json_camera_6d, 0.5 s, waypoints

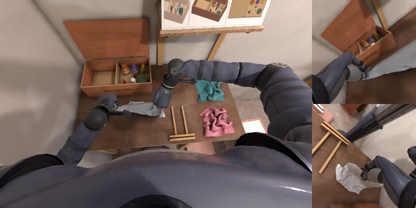R 16 -6 665, -30 15 94, -16 97 -20, 0, tips 18 50 124, 27 54 127, 5 39 118, -10 42 56, -22 41 51. L -204 9 657, -1 28 96, 9 96 -28, 0, tips 15 -38 126, 24 -50 126, 6 -53 126, -10 -43 56, -22 -42 51. Base. Head -6 66. Camera 781, 0 -41 -91
{"right": {"position": [0.016, -0.006, 0.665], "rotation": [0.940, 0.214, 0.268, -0.161, 0.965, -0.205], "gripper": 0.000, "thumb": [0.018, 0.050, 0.124], "index": [0.027, 0.054, 0.127], "middle": [0.005, 0.039, 0.118], "ring": [-0.010, 0.042, 0.056], "little": [-0.022, 0.041, 0.051]}, "left": {"position": [-0.204, 0.009, 0.657], "rotation": [0.996, -0.085, 0.035, 0.092, 0.957, -0.276], "gripper": 0.000, "thumb": [0.015, -0.038, 0.126], "index": [0.024, -0.050, 0.126], "middle": [0.006, -0.053, 0.126], "ring": [-0.010, -0.043, 0.056], "little": [-0.022, -0.042, 0.051]}, "base": [0.000, 0.000, 0.000], "head": [-0.100, 1.149]}

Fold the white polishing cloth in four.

{"right": {"position": [0.011, 0.062, 0.687], "rotation": [0.938, 0.215, 0.270, -0.162, 0.965, -0.205], "gripper": 0.000, "thumb": [0.022, 0.092, 0.095], "index": [0.016, 0.026, 0.113], "middle": [0.004, 0.030, 0.112], "ring": [-0.010, 0.043, 0.056], "little": [-0.021, 0.041, 0.051]}, "left": {"position": [-0.210, 0.077, 0.680], "rotation": [0.996, -0.083, 0.037, 0.090, 0.950, -0.299], "gripper": 0.000, "thumb": [0.016, -0.054, 0.121], "index": [0.023, -0.045, 0.124], "middle": [0.006, -0.047, 0.123], "ring": [-0.010, -0.043, 0.056], "little": [-0.021, -0.041, 0.051]}, "base": [0.000, 0.000, 0.000], "head": [-0.100, 1.149]}
